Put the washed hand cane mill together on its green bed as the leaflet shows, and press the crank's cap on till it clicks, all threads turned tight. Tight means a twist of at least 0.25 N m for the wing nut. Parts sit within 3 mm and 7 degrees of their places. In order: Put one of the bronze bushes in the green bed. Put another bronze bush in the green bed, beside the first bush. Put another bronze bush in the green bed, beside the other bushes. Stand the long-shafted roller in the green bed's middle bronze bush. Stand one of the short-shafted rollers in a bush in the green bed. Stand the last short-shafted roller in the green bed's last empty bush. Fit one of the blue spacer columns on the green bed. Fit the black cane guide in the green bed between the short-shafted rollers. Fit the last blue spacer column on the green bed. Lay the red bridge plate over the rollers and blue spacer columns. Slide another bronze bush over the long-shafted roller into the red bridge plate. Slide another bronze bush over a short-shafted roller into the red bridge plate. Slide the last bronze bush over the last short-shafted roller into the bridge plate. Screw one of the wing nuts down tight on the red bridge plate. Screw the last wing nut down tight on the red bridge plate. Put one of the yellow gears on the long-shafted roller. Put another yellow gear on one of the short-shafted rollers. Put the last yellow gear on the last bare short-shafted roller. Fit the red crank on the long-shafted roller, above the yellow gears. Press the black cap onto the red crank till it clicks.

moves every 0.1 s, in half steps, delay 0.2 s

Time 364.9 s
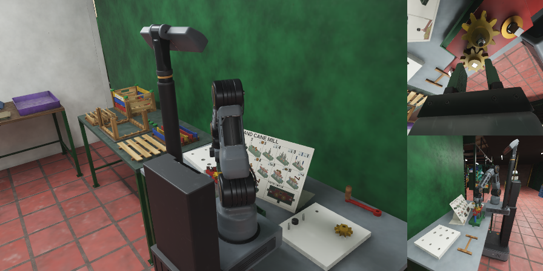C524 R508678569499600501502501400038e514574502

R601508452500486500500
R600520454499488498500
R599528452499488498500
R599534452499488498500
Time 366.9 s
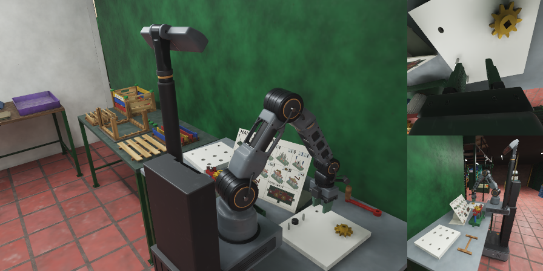C524 R607703514499600500547501412041e559585495

R547528472499494498500
R525520486
R509510495
hold
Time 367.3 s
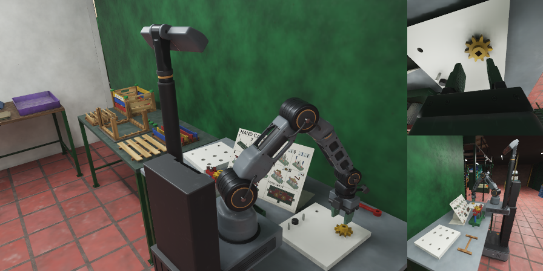C524 R622709505499600500553500415044e570593492

R500500500500498500500
hold
hold
hold
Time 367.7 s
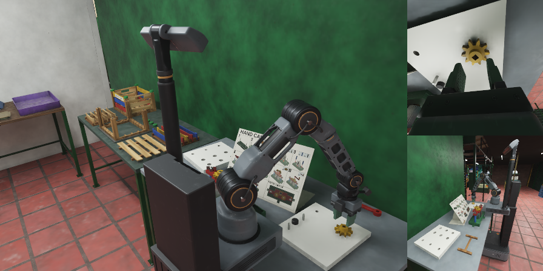C524 R623710504500600500554500416044e571594492

R504512502
R507524502
R507536502
R504540502
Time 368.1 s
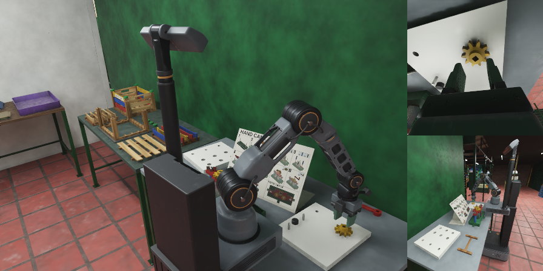C524 R623712504500600500554500416044e571594492

R504534502
R503524500
R500512500
hold
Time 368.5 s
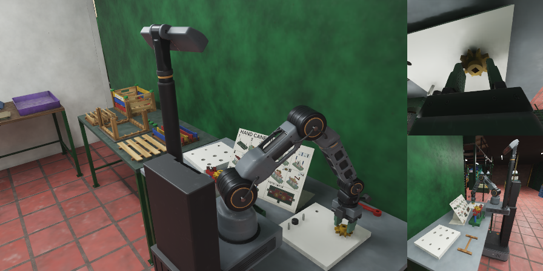C524 R624719505500600500554500416044e576600493

hold
R500500500500500500472
hold
hold
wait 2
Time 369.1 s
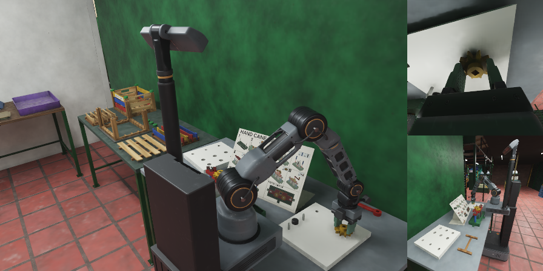C524 R624720505500600500554500416044e576601494

hold
hold
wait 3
R500492500
R497480500
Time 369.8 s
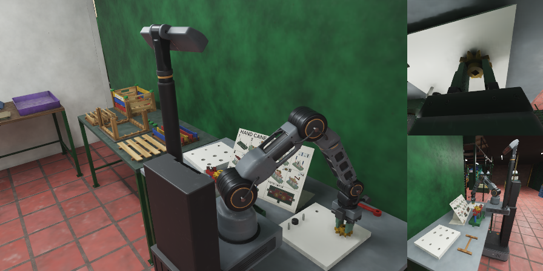C524 R624720505500600500554500416029e576601494

R485462507502502499500
R467448517
R441446530500504500500
R419454541498504501500
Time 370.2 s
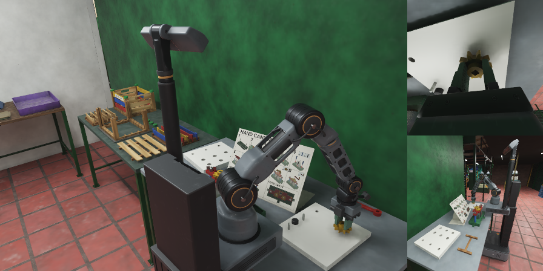C524 R622715506500600500553500415029e574598493

R409462547498504501500
R407462548500504500500
R406462547500506500500
R406462547
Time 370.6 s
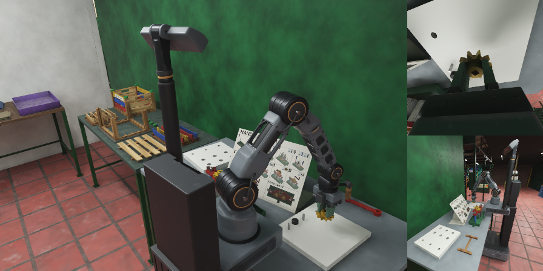C524 R606706515500600500551499414029e562587496

R409464547501504502500
R409464547501506502500
R409462547
R409462547498504501500
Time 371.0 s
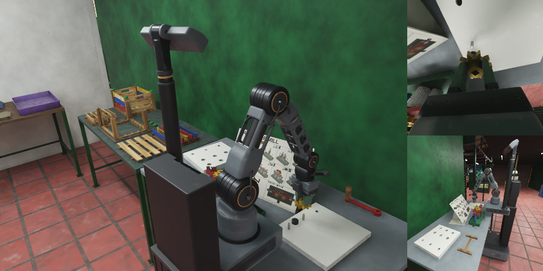C524 R586698525501600500548500412029e547579498

R409462547500506500500
R409464547501506502500
R409464547501504502500
R409462547500504503500
